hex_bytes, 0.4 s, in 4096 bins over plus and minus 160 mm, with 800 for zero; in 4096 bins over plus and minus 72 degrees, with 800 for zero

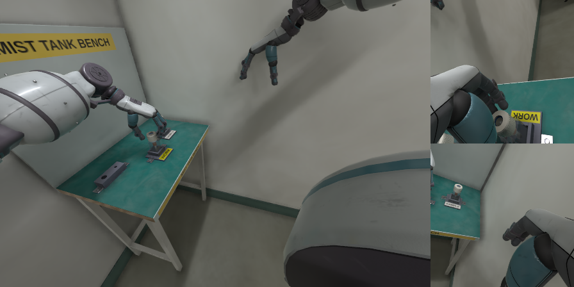R 176 146 634, 0 100 0, -75 0 66, 119, tips 21 -14 152, 30 130 154, 6 130 155. L -276 344 509, 0 100 1, -94 0 -33, 50, tips 22 -24 153, 34 -93 154, 9 -94 154. Base. Camera 1251, 0 61 79, 100 0 0

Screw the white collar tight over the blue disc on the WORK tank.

8008008008008008000008008008008008008008008008008027F97FF7F780258F94D800800800800800800800800800800800800
